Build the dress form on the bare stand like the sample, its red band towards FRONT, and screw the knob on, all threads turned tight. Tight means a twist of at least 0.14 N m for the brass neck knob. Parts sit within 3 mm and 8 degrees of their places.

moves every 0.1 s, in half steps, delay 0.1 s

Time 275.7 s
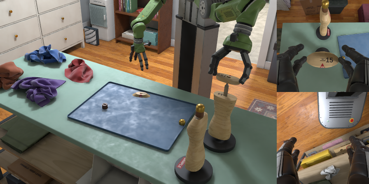C532 R497729711500600500551500414126t518426647i518574647m482574647r482426647e540611745 L576633494470587459419500559095t518555647i518445647m482449648r482550647e579602591

L496500502505498496500
L496502502
L498504503501500498500
L500504503
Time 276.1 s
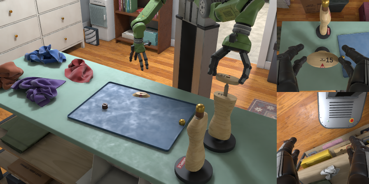C532 R498729711500600500551500414126t518426647i518574647m482574647r482426647e540611745 L576634494472588461419500558095t518555647i518445647m482449648r482550647e578601590

L500502503
L500502503
hold
L500500503
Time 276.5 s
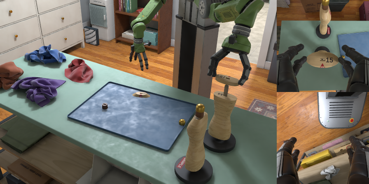C532 R498729711500600500551500414126t518426647i518574647m482574647r482426647e540611745 L576635494472588462419500558095t518555647i518445647m482449648r482550647e578601590

hold
hold
hold
L500502503
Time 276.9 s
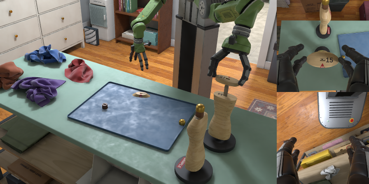C532 R497729711500600500551500414126t518426647i518574647m482574647r482426647e540611745 L576635494472588462419500558095t518555647i518445647m482449648r482550647e578601591

L499506502500502500500
L499510502
L500512503
L500516503
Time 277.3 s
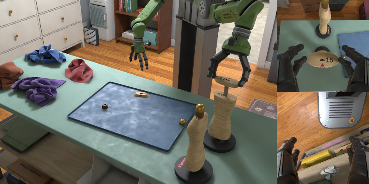C532 R498729711500600500551500414126t518426647i518574647m482574647r482426647e540611745 L576637494472588462419500559095t518555647i518445647m482449648r482550647e578602591

L500518503
L500524503
L500530503
L499534502
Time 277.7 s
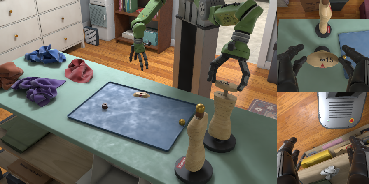C532 R497729711500600500551500414126t518426647i518574647m482574647r482426647e540611745 L576641494472588462419500559095t518555647i518445647m482449648r482550647e578604591

L500532503
L500524503
L499512504
L499504504
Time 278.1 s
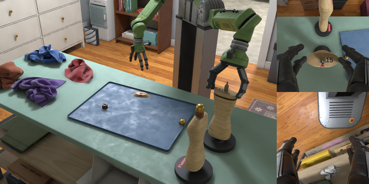C532 R498729711500600500551500414126t518426647i518574647m482574647r482426647e540611745 L576649494472588462419500559095t518555647i518445647m482449648r482550647e578606592

L499502502
hold
L500498503
hold
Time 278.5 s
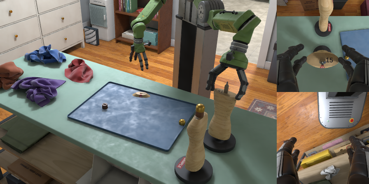C532 R497729711500600500551500414126t518426647i518574647m482574647r482426647e540611745 L576650494472588462419500559095t518555647i518445647m482449648r482550647e578607592

hold
Lm500508500r500492500
Lm500503500r500497500
Lm500499500r500501500
Lt500502500i500498500m500499500r500501500
Lt500503500i500497500m500498500r500502500
Li500498500
Li500501500
Li500501500m500498500r500503500
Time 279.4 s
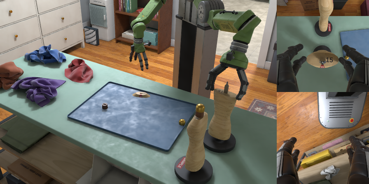C532 R498729711500600500551500414126t518426647i518574647m482574647r482426647e540611745 L576650494472588462419500559099t518558647i518443647m482447647r482553647e578607592

Lm500497500r500504500
Lt500499500
hold
L500496503m500499499
L504496508m500499499
L511492519
L518486529
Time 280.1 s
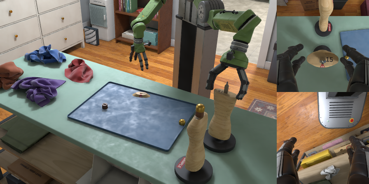C532 R497729711500600500551500414126t518426647i518574647m482574647r482426647e540611745 L576649494472588462419500559098t518557647i518443647m482444647r482556647e578607593

L526472548499502502500
L527460566499506502500
L501456574494516505500
L471460574491526508500
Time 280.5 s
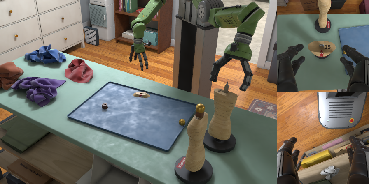C532 R497729711500600500551500414126t518426647i518574647m482574647r482426647e540611745 L581644504471588461420500560098t518557647i518443647m482443647r482557647e579608600

L454474576493530510500
L452486579493530510500
L452496579493528512500
L453506577493528512500
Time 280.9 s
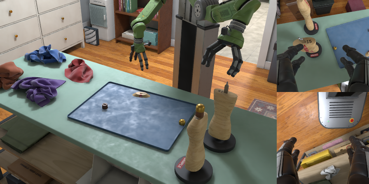C532 R498729711500600500551500414126t518426647i518574647m482574647r482426647e540611745 L573638521458583462434501575098t518557647i518443647m482443647r482557647e576611614

L456522564492532514500
L461534544493534515500
L476538512495530514500
L491532483497522510500
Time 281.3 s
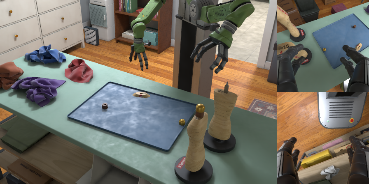C532 R497729711500600500551500414126t518426647i518574647m482574647r482426647e540611745 L563642534443576468452501588098t518557647i518443647m482443647r482557647e574614624

L501524476500514507500
L502516484499508504500
L499506494
hold
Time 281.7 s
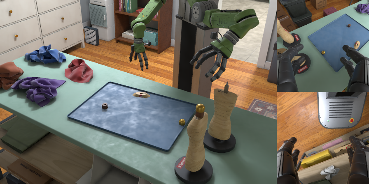C532 R498729711500600500551500414126t518426647i518574647m482574647r482426647e540611745 L562647531435572475463500593098t518557647i518443647m482443647r482557647e576615618

hold
L500498503
hold
L500500500
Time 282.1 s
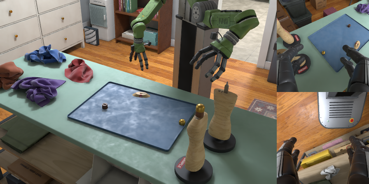C532 R497729711500600500551500414126t518426647i518574647m482574647r482426647e540611745 L562647531435572474463500593098t518557647i518443647m482443647r482557647e576615618

L498502499
L498502499
hold
hold
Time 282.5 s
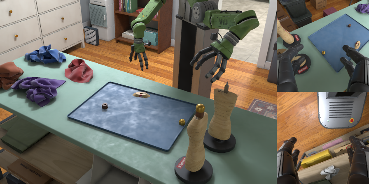C532 R498729711500600500551500414126t518426647i518574647m482574647r482426647e540611745 L562648530435572474463500593098t518557647i518443647m482443647r482557647e576615617

B500499500
B503493500
B508482500
B514469500
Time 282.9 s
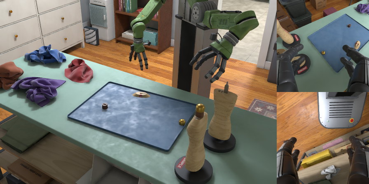C532 R496728712499600500551501414126t518426647i518574647m482574647r482426647e539611746 L561648531435571475463499593098t518557647i518443647m482443647r482557647e575615618

B519459500
B523451499
B524447499
B524446499
